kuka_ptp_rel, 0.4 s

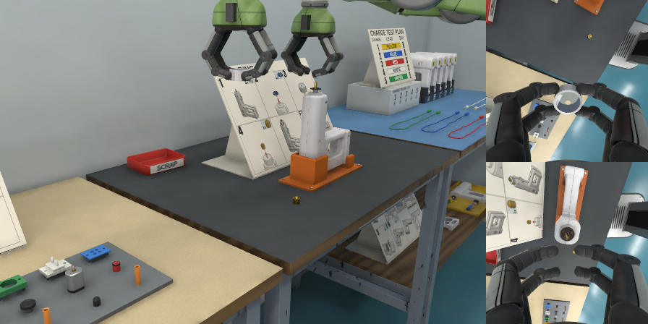R joints -21 16 64 33 120 148 -39, 563 -14 262, 0 0 -100, -100 0 0, 21, tips 18 -19 130, 18 18 131, -18 18 131, -18 -18 130. L joints 5 16 71 25 59 -146 66, 593 245 281, 0 0 -100, -98 -21 0, 22, tips 19 19 130, 18 -18 131, -18 -16 131, -18 18 131. Torso joints 781. Base. Camera 143 960 399, 50 -81 -31, -85 -53 1

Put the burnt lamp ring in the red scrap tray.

R: PTP_REL {A1 0.49, A2 -0.82, A3 0.23, A4 0.48, A5 0.20, A6 -0.24, A7 -0.30}
R: GRIP(20.9)
L: GRIP(7.0)
L: SET_middle({middle_x 0.0, middle_y 0.1, middle_z 1.0})
L: SET_ring({ring_x 0.0, ring_y 0.0, ring_z 0.9})
